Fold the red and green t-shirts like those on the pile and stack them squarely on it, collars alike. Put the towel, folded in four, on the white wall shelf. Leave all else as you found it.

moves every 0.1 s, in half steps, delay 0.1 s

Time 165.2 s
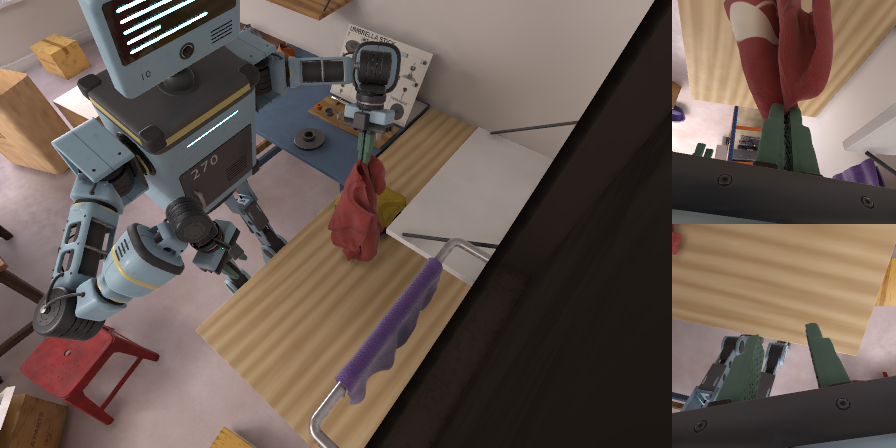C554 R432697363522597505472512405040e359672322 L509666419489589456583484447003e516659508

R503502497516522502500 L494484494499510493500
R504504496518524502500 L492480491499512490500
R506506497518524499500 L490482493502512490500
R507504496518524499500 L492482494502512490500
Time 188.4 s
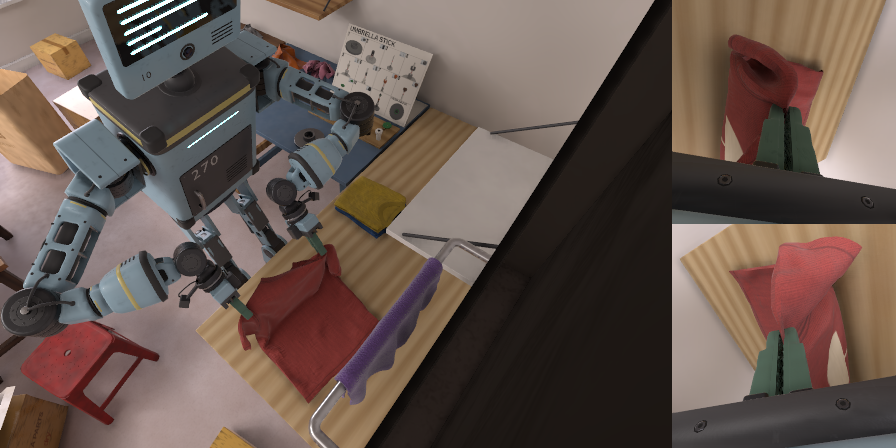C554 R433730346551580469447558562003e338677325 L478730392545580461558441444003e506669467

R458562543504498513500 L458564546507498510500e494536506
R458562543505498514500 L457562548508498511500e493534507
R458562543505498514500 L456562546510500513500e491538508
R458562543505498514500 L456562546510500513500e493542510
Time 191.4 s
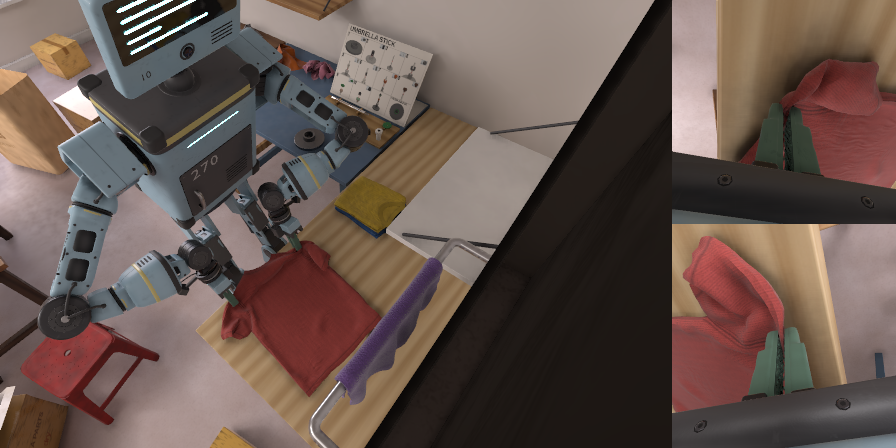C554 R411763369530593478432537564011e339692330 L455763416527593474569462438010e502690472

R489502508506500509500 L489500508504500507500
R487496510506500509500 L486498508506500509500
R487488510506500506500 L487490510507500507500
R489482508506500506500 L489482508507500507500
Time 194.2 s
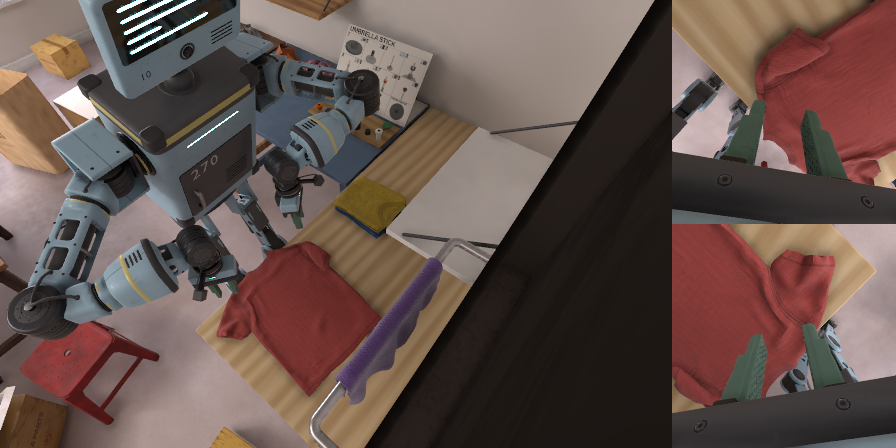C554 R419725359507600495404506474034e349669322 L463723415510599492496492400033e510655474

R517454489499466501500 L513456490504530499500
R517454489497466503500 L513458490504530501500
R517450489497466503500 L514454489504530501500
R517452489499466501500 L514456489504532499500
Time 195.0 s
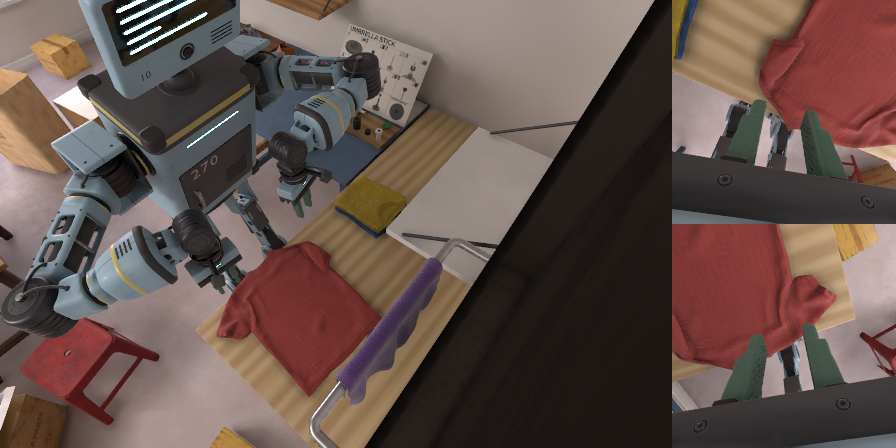C554 R425706355507600495426502433034e355660321 L468705411508600494454498411033e510643476

R511468494499480501500 L507472493503518500500
hold
R500500500500500500500 L501500499500500500500
L500500500
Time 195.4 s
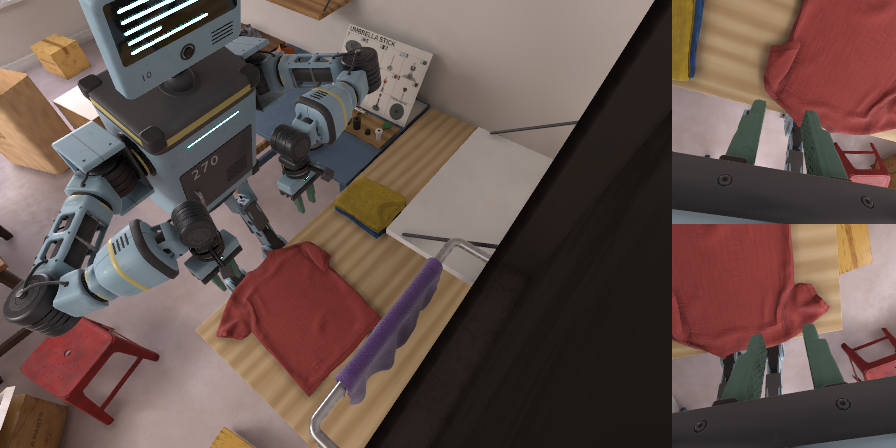C554 R428697353507600495440500420034e358657321 L470697409507600495440500420033e509640476

R500500500
hold
R500506500 L500506500
R500520500501500501500e504526496 L500520500501500501500e509536494
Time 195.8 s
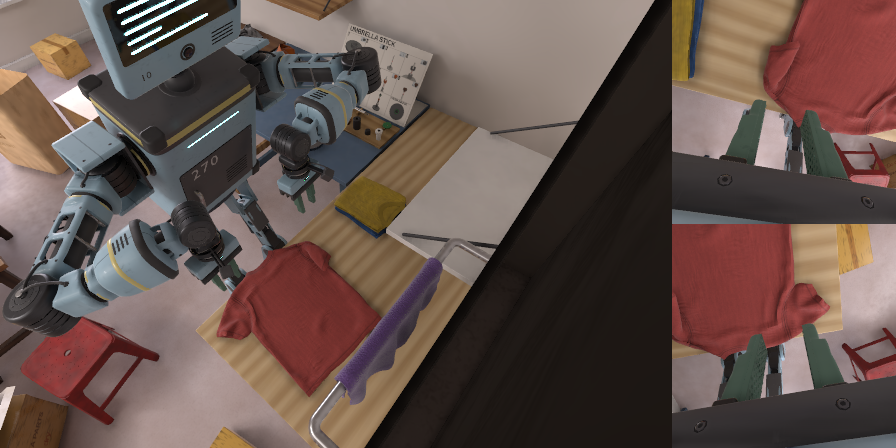C554 R428697353507600495440500420034e357657320 L470697409507600495440500420033e509640477

R500534500e511556492 L500534500e519568487
R501546499501500501500e517578489 L503548500e523586483
R501548499e517580489 L501548499500500500500e520584483
R500554500500500500500e514582492 L500552500e517586483
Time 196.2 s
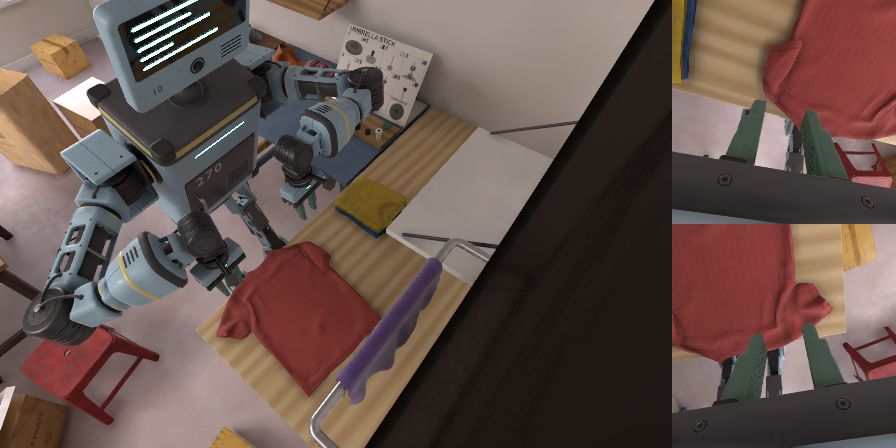C554 R429706353506600496440501420034e359668319 L471706409506600496440500420033e513653474

R499552501e513576493 L499550501e513578485
R500542500e513564493 L499542501e510566487
R500540500e511562494 L500540500e509564486
R500540500e511560494 L499540499e507562487
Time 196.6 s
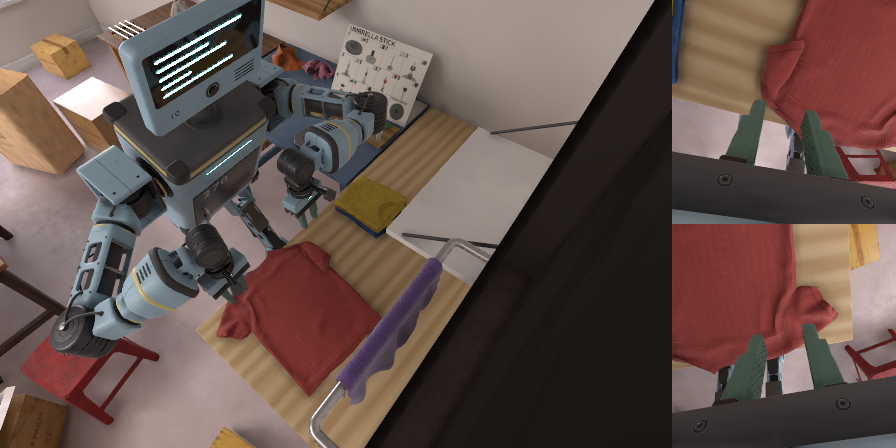C554 R429717353506600496440501420034e362684317 L470717410506600496440500420033e516670472

R500542500e510560496 L499540499e506560489
R500538500e511556497 L500538500e504558490
R500536500e509552497 L500536500e504554490
R500536500499500499500e509550497 L500536500e503552492
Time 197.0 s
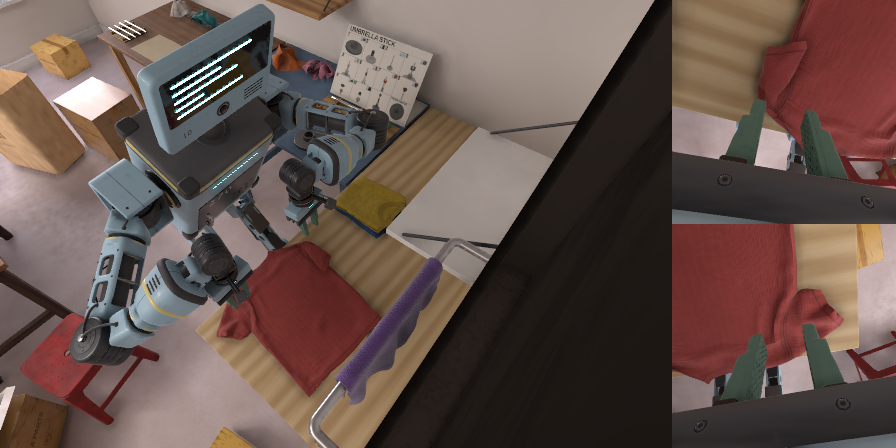C554 R428725353506600496440501420034e364697316 L470725409506600495440500420033e517683469

R500538500e510554499 L500538500499500499500e503554492
R500538500e510556499 L500538500e503556492
R500530500e513552499 L500530500e502550490
R500518500e513540499 L500520500e502540490
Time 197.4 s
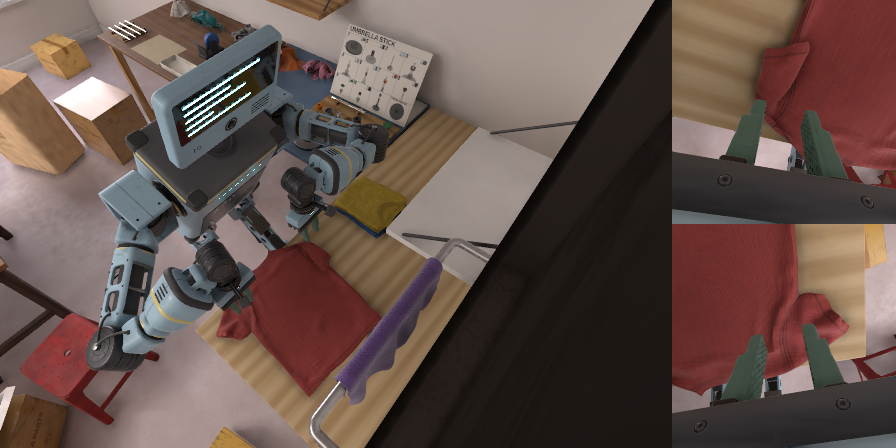C554 R429733353507600496440501420034e366709316 L470733409507600495440500420033e518695467

R500506500499500499500e508522500 Le500522494
L500500500
hold
hold
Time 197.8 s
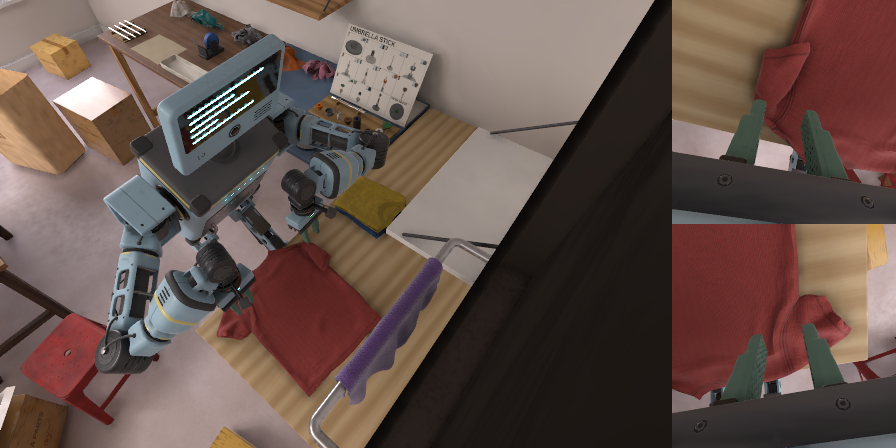C554 R428734353508600495440501420034e368714316 L470734409507600495440500420033e518700466

hold
B502500500
B511497500
B525492500
B536488500
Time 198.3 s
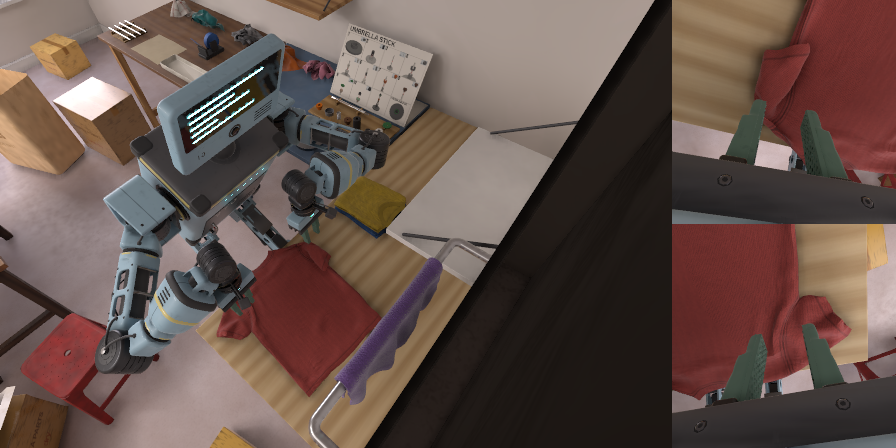C554 R429734352508600495440500420034e369714315 L471734409507600495440500420033e519700465

B537488499
B528492499
L497498506499500499500
hold
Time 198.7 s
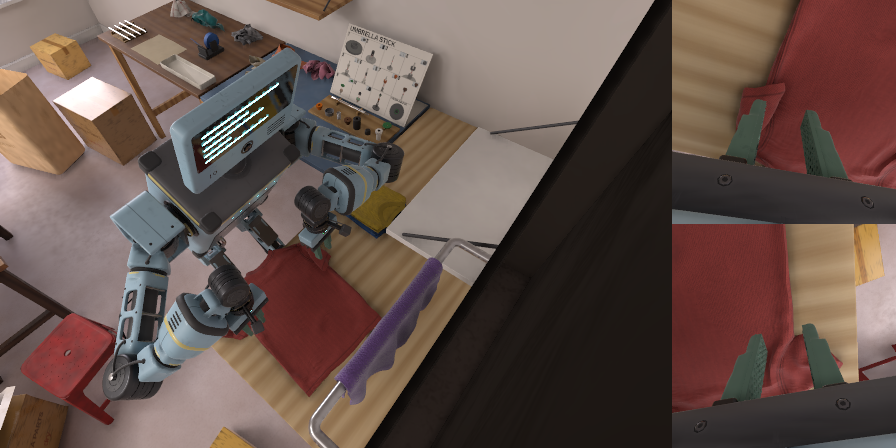C554 R439735338507600496440501420034e377714302 L481735395506600495440500420033e528700452

hold
hold
hold
hold
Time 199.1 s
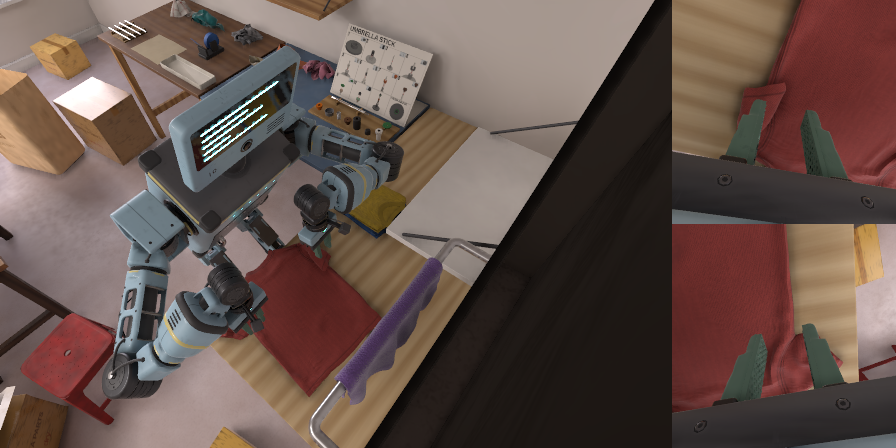C554 R438734340507600495440500420034e377714302 L480735396507600494440500420033e528700453

hold
hold
hold
R504500496499500499506 L506500494499500499506
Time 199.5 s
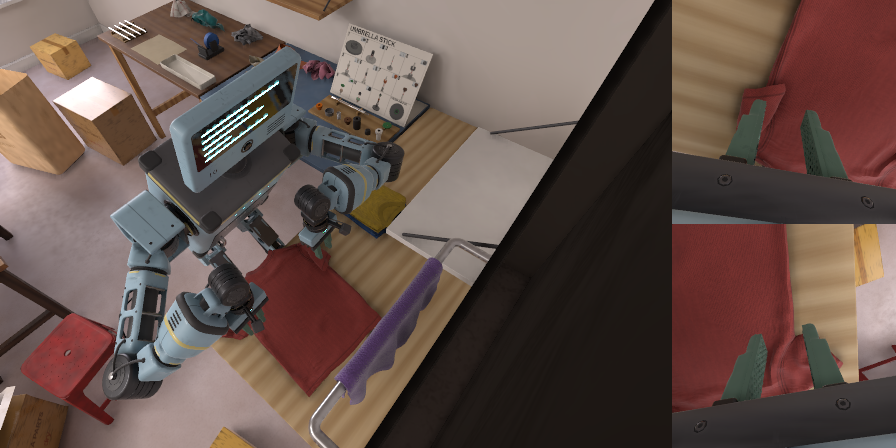C554 R438735339507600495440500420034e378714302 L480735396507600494440500420033e528700453

R527504473496502493500e493480496 L530504476496502493500e503468509
R551508450492504489500e487462493 L559508454493504487500e505442514
R562512437489506486500e487462493 L571512444490506484500e503460509
R562518437489504483500e494478497 L571516441489506483500e499490501
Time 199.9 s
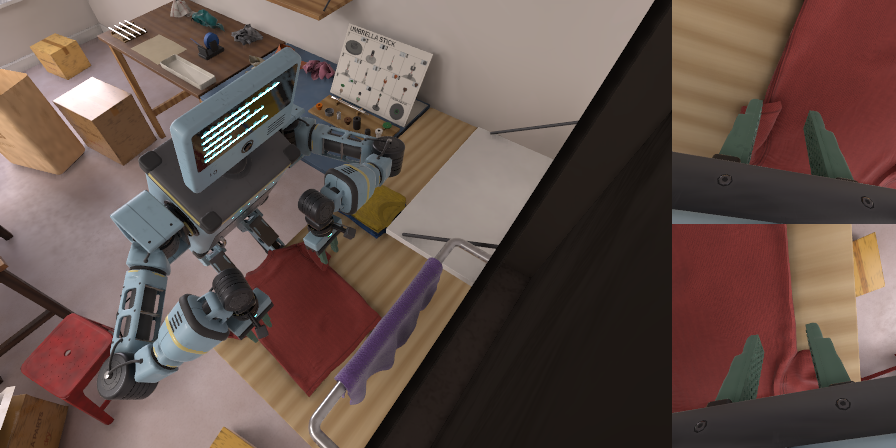C554 R444735334512599492439501421040e376710302 L486736391512599492439501421039e529694454

R557524441489504483500e497500500 L566522444489504483500e499506496
R554526444489506483500 L563526444489504483500
R549530447490504484500 L560530444489506486500
R546532450489504486500 L557532447490506487500
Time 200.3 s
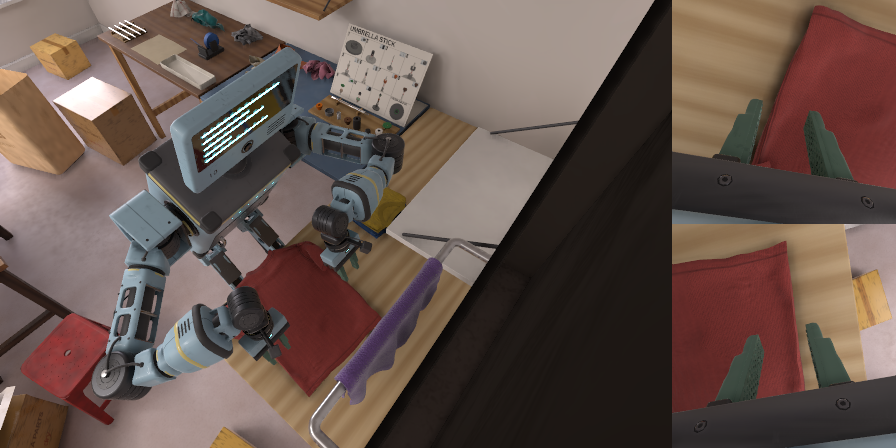C554 R456740321523596483436502423040e376709301 L501740378523596483436502423039e529694453

R542540451490504487500 L554540447493504487500
R539548454493504487500 L550548445493504487500
R534558455494504489500 L546556447493504490500
R530556462494504491500e499534507 L543556452493504490500
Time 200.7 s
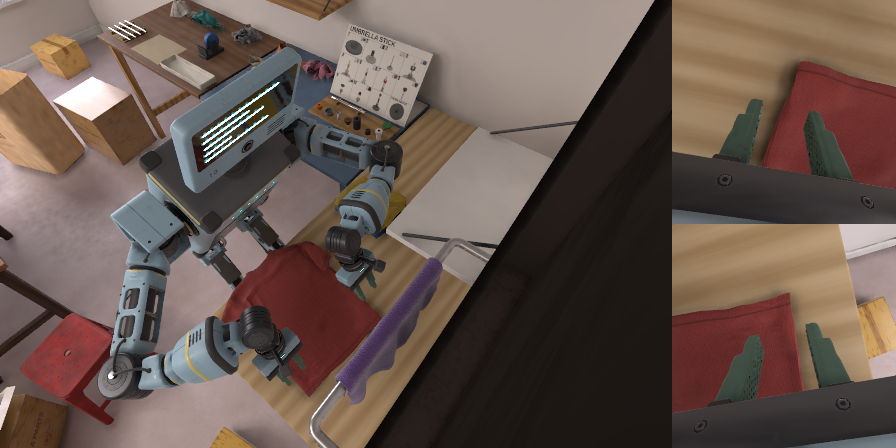C554 R466748311531592477434503425040e376713302 L513748366531592477434504425039e527698450

R517536478497502494500 L526538472
R507514493 L507514490
R501500499499500499500
hold
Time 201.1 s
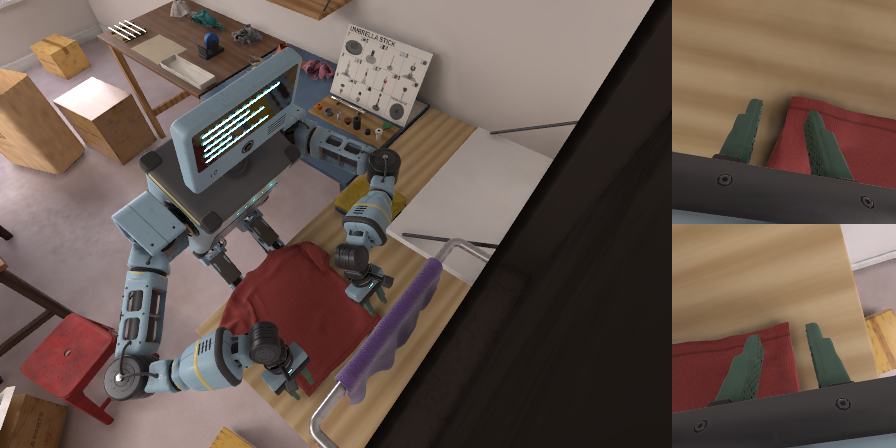C554 R470756305535590474433505426040e376718303 L519756360535590474433505426039e526702447

hold
hold
R499500501
L500500500
hold
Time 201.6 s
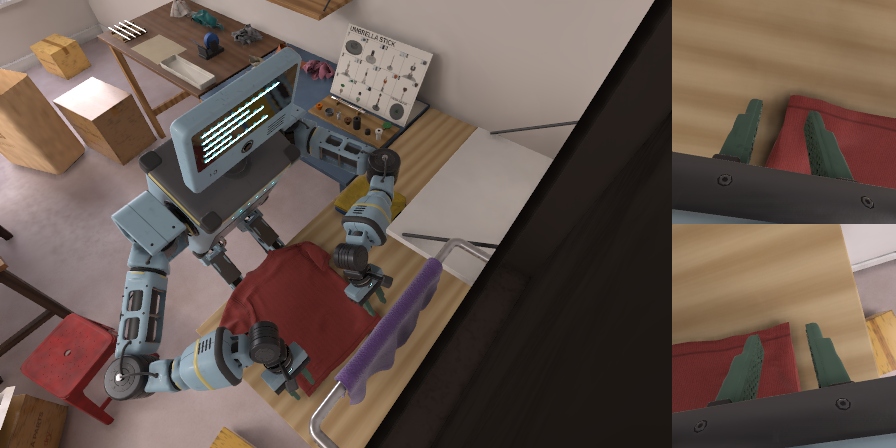C554 R470756305535590474433504426040e376718303 L519756360535590474433505426039e526702447

hold
R501512501 L499512496
R503524503 L497522491
R503530503 L497526489
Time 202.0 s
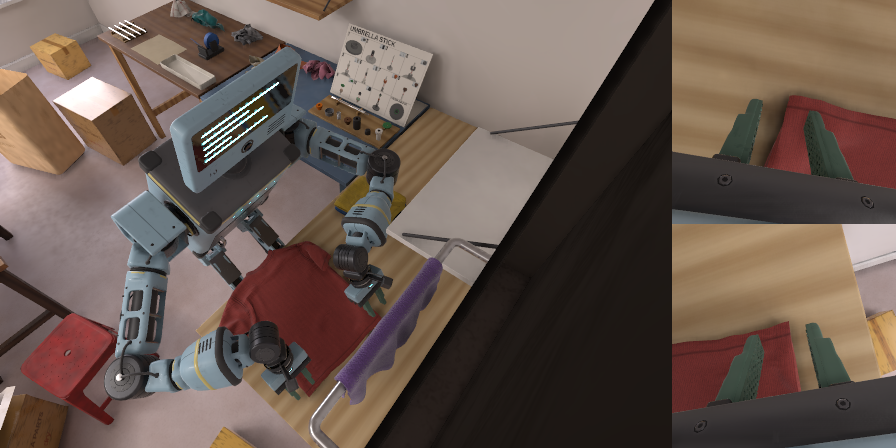C554 R470758306535590474433504426040e376718303 L519758359535590474433505426039e525703447

R501528504499500499500 L497524491
R500516503 L499516496
R500506500
L500500500
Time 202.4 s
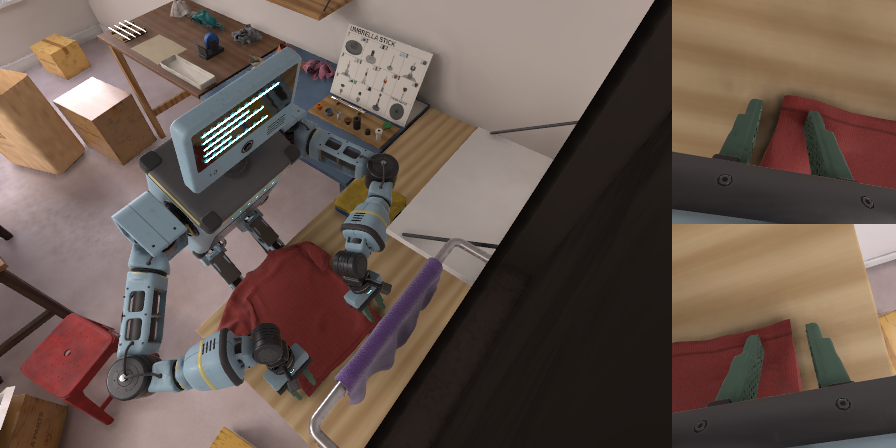C554 R470762306535590473433505426040e376720304 L519762358535590474433505426039e524705445

R500500500
hold
R500500500
R500504500 L500504500
R500510500 L500510500
R500512500 L500512500
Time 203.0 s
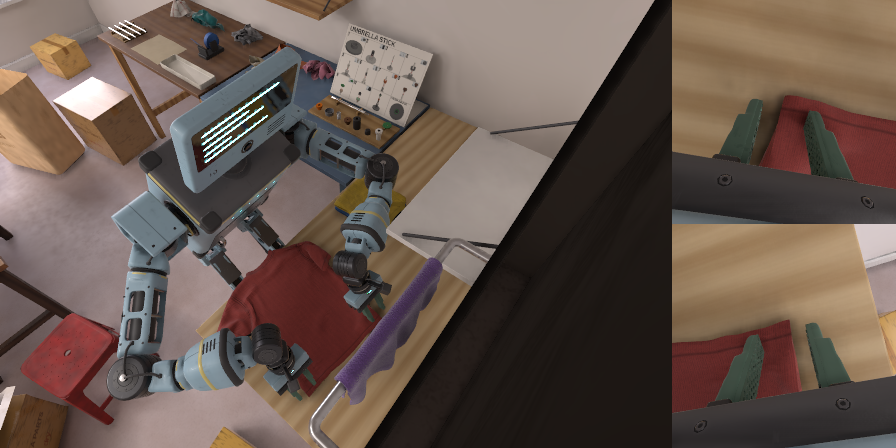C554 R470763306535590473433504426040e376721304 L518762358535590474433505426039e524705445

R500510500 L500512500
R500510500 L500512500
R500512500 L499512499
hold
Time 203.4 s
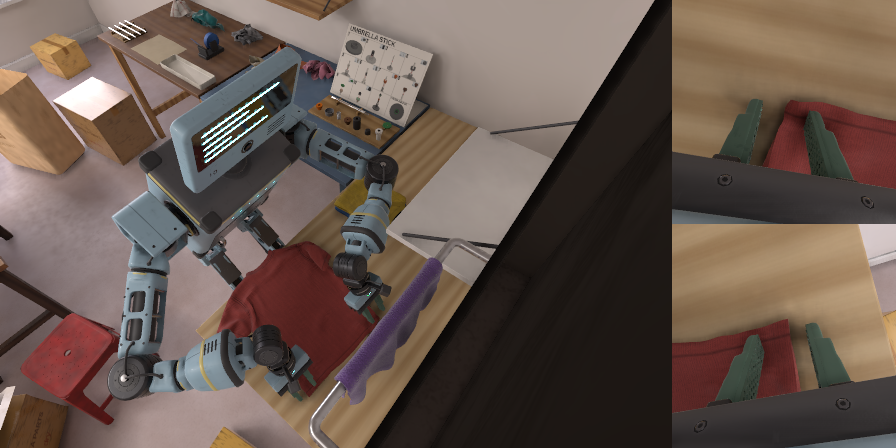C554 R470766306535590473433504426040e376722304 L519765358535590474433504426039e524707445

R500498500 L500500500
R500498500
hold
hold
hold
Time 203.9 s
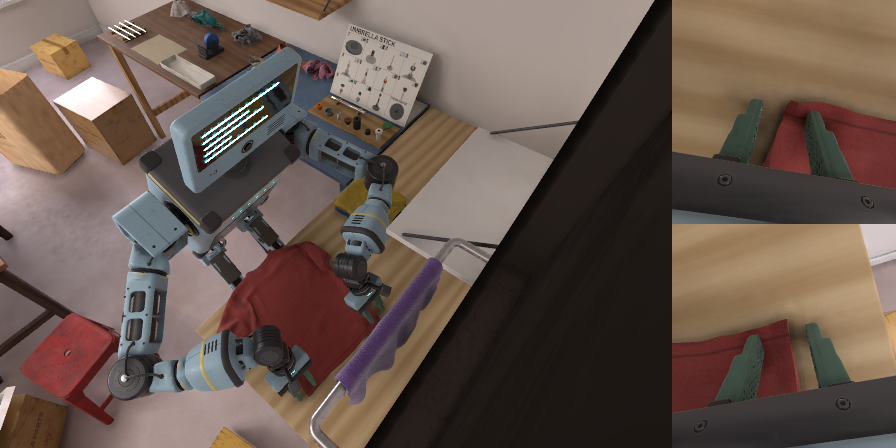C554 R470766306535590473433505426040e376722304 L518765357535590474433504426039e524707445

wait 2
R500502500 L500502500
R501502499
R501504499 L500504500
R503504500500500500492 L500504500500500500492
L499504499
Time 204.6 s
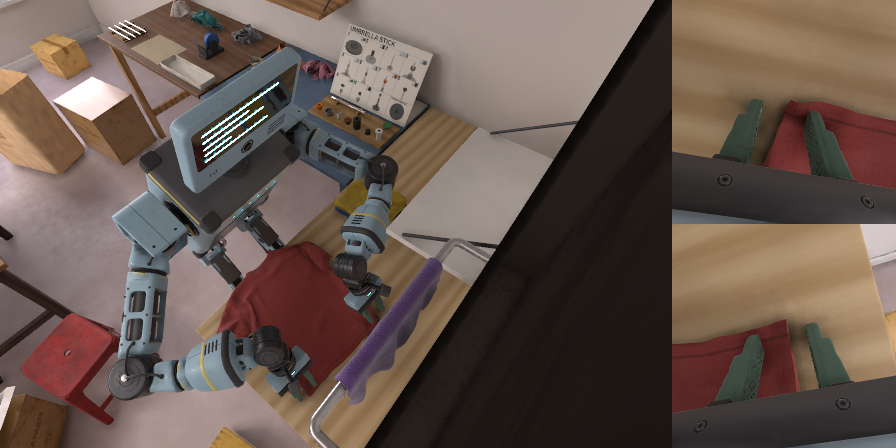C554 R471766306536590473433505426040e376722304 L518765357535590474433504426039e524707445

R503504503500500500489 L499504496500500500488
R504504504 L497504494
R504504504501500501490 L497502494501500499492
R506504506501500501490 L497502494
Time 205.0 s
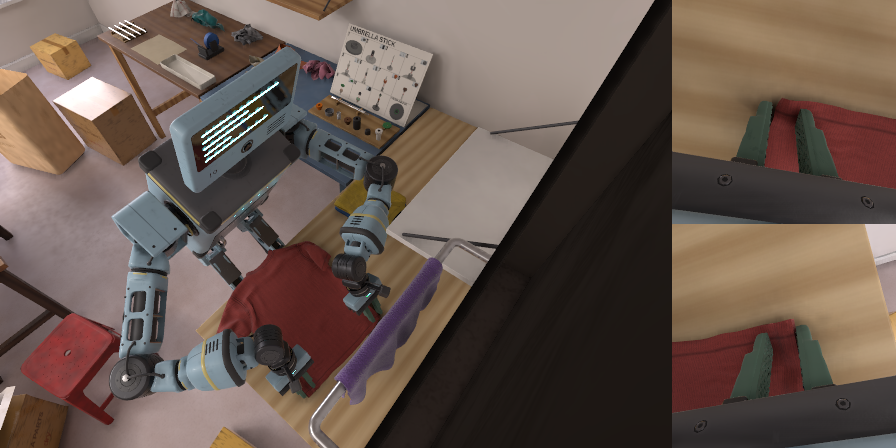C554 R471766307536589474433505426017e376722304 L518765357535590473433504426017e524707444

R504506504499500501493 L499504496500500500492
R504506504499500501493 L497504494
R504506504 L497504494500500500495
R506506506501500501495 L497504494
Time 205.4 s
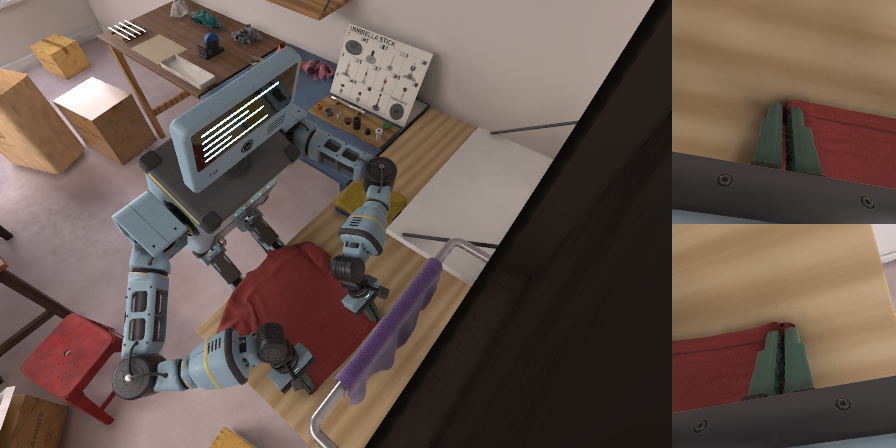C554 R472766308535590473433504426004e378722304 L517765356535590473433504426002e523707443

R506506506 L496504496
hold
L500506497
L500504497
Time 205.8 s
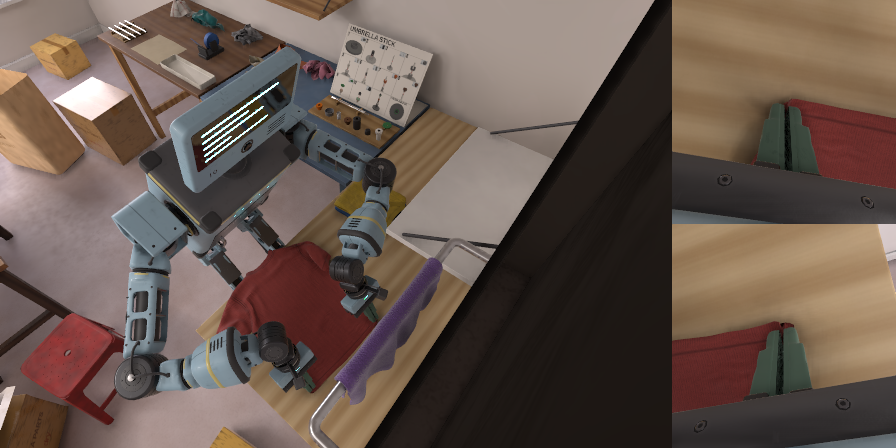C554 R473766309535590473433504426003e379723305 L516765355535590473433504426002e523707442

hold
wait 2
R514500500500498500500 L513500502500498500500
R530496499500496500500 L525498506500496500500
R537494498497494500500 L532494507499496501500
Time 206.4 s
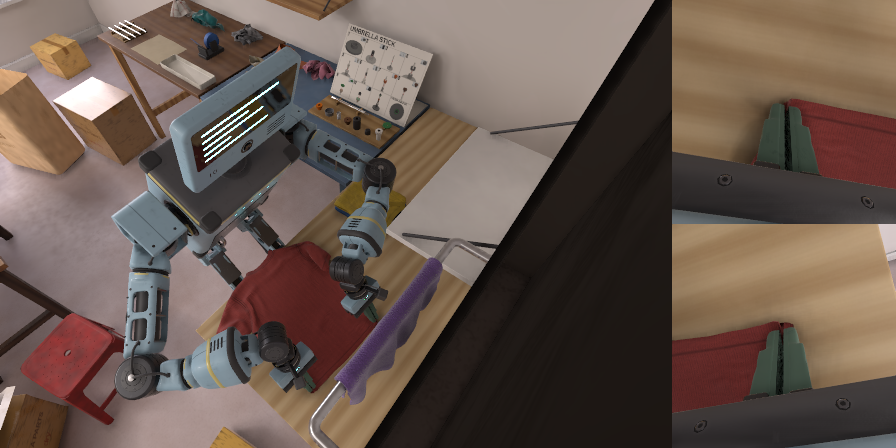C554 R474766309535590474433504426002e380723305 L517765355535590473433504426002e523707442

R535492499 L531492509497496500500
R534494500497496500500 L530494510497496500500
R534496500497496500500 L528496512497496500500
R533498502497496500500 L527498513497494500500
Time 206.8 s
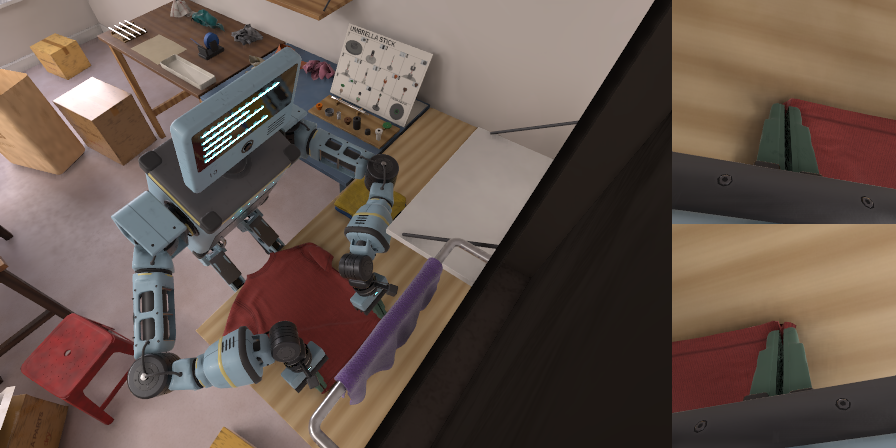C554 R482764308536589473436503423002e387723305 L524764357536589473435503424002e525706446

R532500505497496500500 L525500514
R532500505497496500500 L525502514499496501500
R534500506497496500500 L527502516499496501500
R534500509497496500500 L525500517497496500500
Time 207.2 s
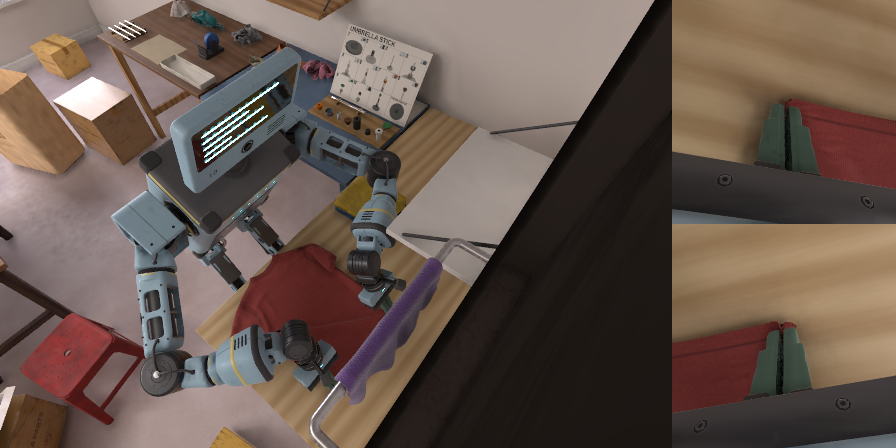C554 R489764309537589473438501422002e394723307 L529764360536589473438501422002e527706450

R534502509497496500500 L524500519497496500500
R534504509499496501500 L524502519497496500500
R532504510499496501500 L524502519499496499500
R518502507 L514500511
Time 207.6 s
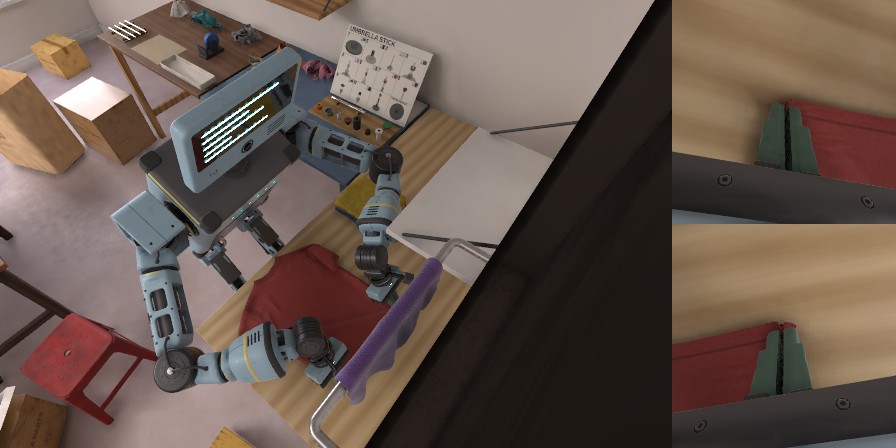C554 R496765311537589472440500420002e401723309 L535764364537589472440500420002e529707455

R506500503499498499500 L504500504
L500500500
hold
hold
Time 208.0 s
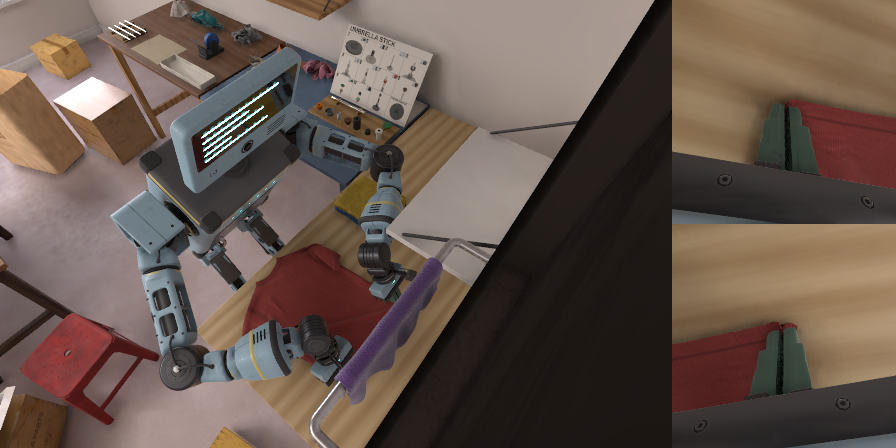C554 R499765312538588472441499419002e403723310 L536764365538588472441500419002e529707456

hold
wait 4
R497502497500500500514
R496504493500500500538
R492504489
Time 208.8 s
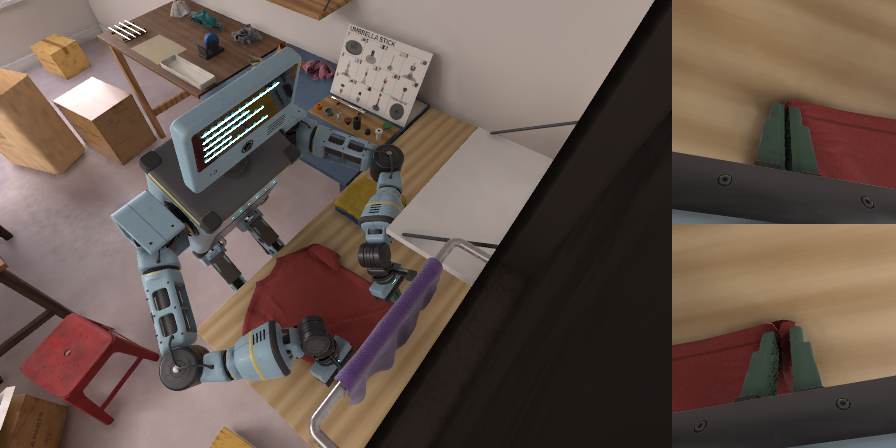C554 R498765312538588472441499419020e403723310 L536764365538588472441500419002e529707456

R487500484
R489498486
R492494491
R490476498
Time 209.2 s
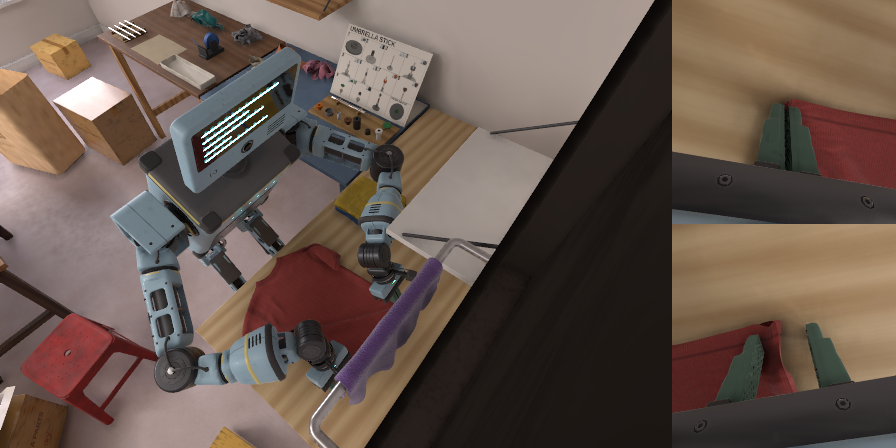C554 R496765309538588472442499419041e400723309 L536764365538588472441500419002e529707456

R486460503
R490470504
hold
hold
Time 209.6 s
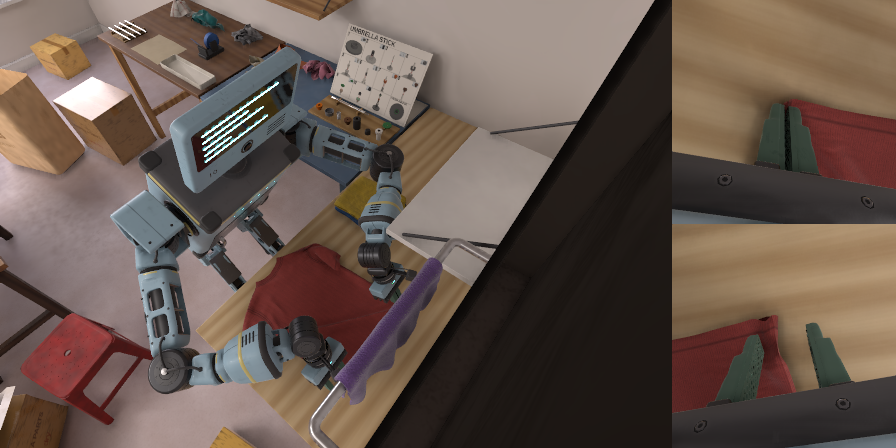C554 R494759309538588472441499419040e398721308 L536764365538588472441500419002e529707456

hold
R497476537506500506496
R494450571511500509500
R493442588513500510500
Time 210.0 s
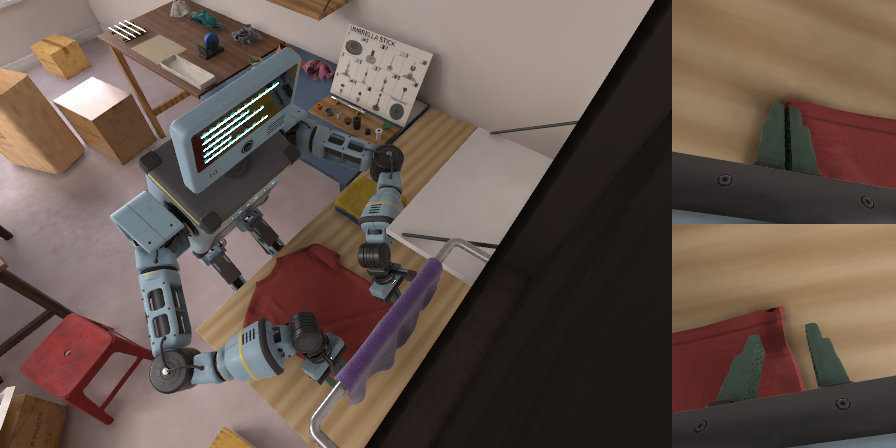C554 R494756314536590475442500419037e400720308 L536764365538588472441500419002e529707456

R492450589514502511500
R493460590514502511500
R492468589514500511500
R492478592513500510500e542484517
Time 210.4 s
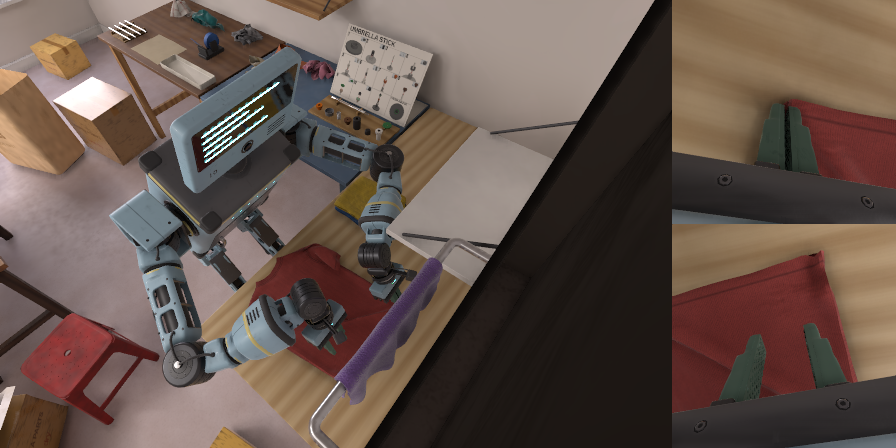C554 R492746333528594483441503420036e408716310 L536764365538588472441500419002e529707456

R493488593511500511500e541464513
R492498595508500511500e544456516
R492502595507500513500e545458520
R489504597507500513500e551468529
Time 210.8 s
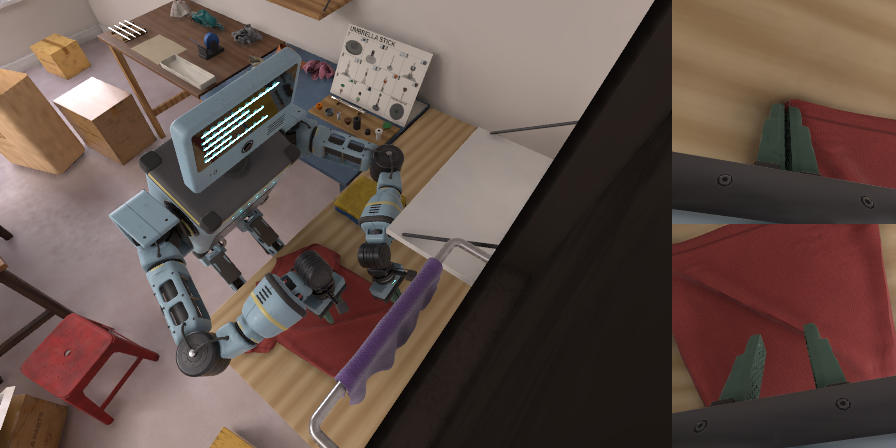C554 R490744354520597490440504420036e417710313 L536764365538588472441500419002e529707456

R490506599507500513500e552468533
R490508599506500511500e553480540
R492510597506500511500e553496546
R492514595507498513500e550490546
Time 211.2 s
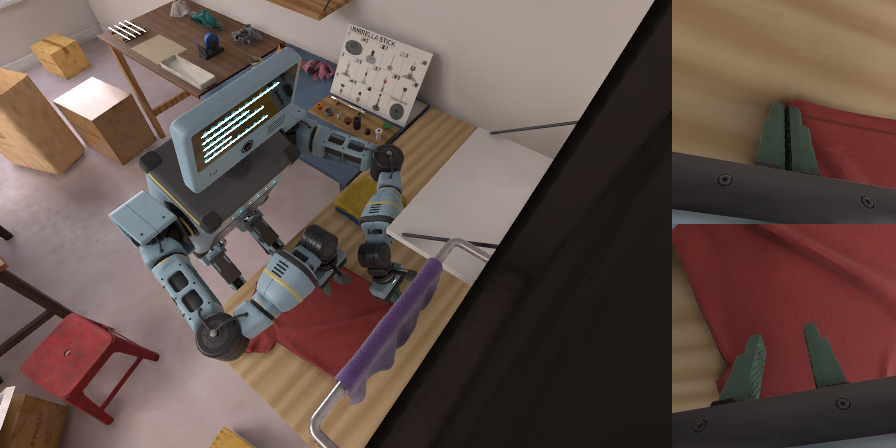C554 R487745375511599494440502420036e428703321 L536764365538588472441500419002e529706456

R493518590507498513500e549488550
R495530586506500511500e543504550
R498542578507500510500
R498532547506500506500
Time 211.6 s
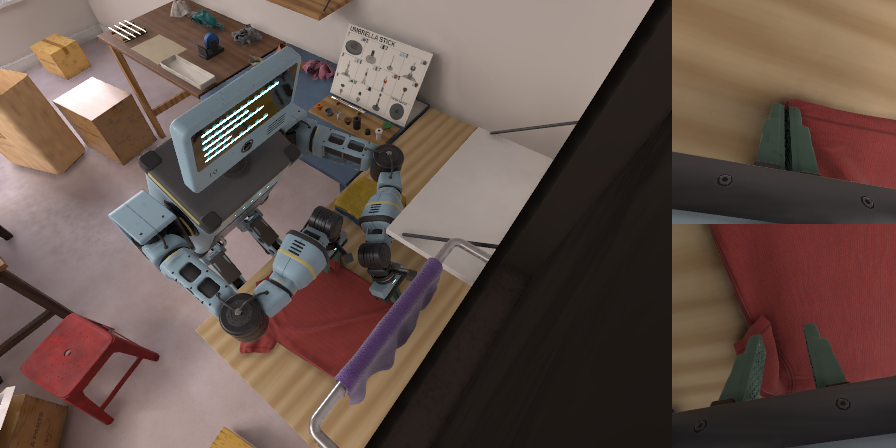C554 R485751394501600498440499420036e439702331 L536764365538588472441500419002e529706456

R498512516
hold
hold
R507522501500500500497
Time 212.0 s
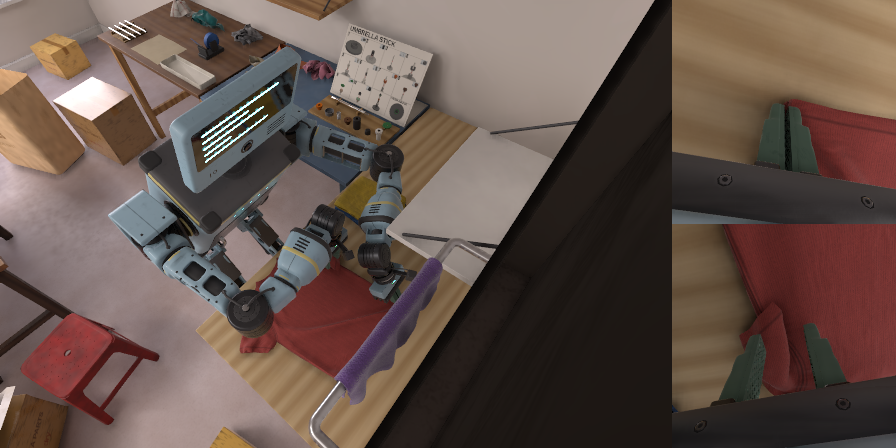C554 R485753398500600500440500420036e441705335 L536764365538588472441500419002e529706456

R513542502
R510544502
R503536500
R500528500501500499500
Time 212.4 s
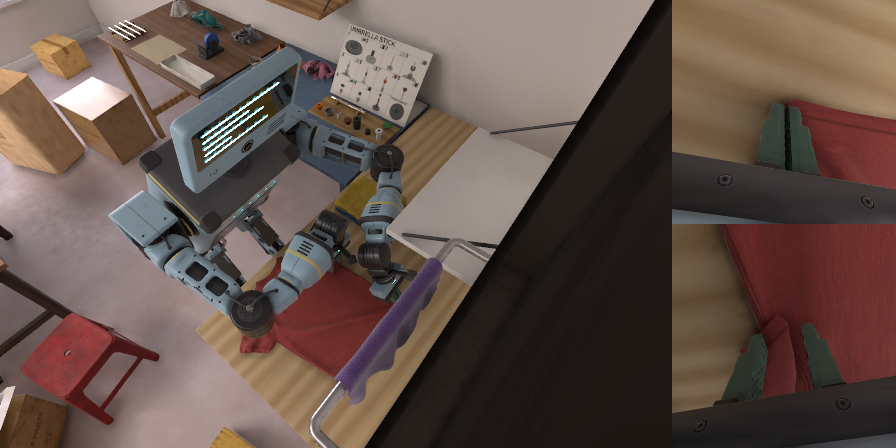C554 R487761399500600500440500420033e442709336 L536764365538588472441500419002e529706456

R500518500
R500508500
hold
hold
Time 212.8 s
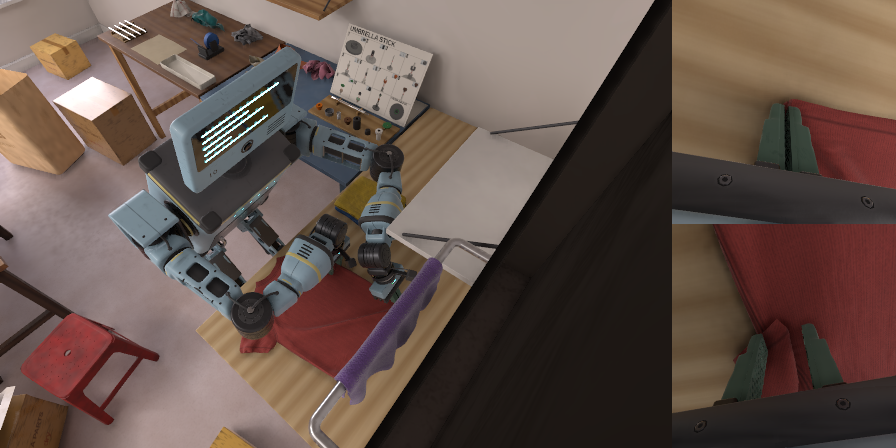C554 R487764399500600500440500420033e441711336 L536764365538588472441500419002e529706456

R500500500500500500467
hold
hold
hold
hold
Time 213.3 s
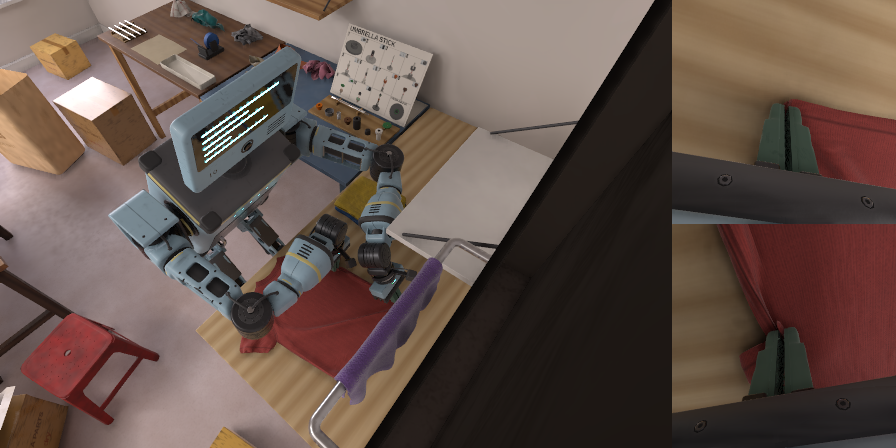C554 R487764399500600500440500420003e441711336 L536764365538588472441500419002e529706456

hold
R499492501
R496478504
R496476504
hold
